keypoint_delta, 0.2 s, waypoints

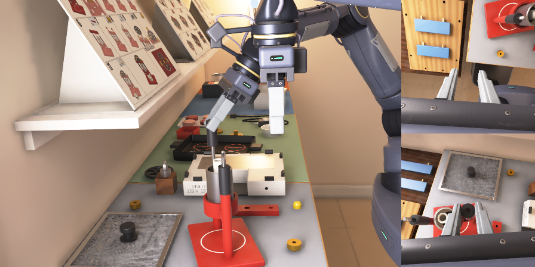R 7 240 889, -61 79 -8, -14 0 99, 21. L 107 184 661, 0 100 0, 12 0 99, 32. Base. Camera 500, -2 28 96, 100 7 0

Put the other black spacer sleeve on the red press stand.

R500548500499500508501500492 L500500501500500499500499499 B500501500
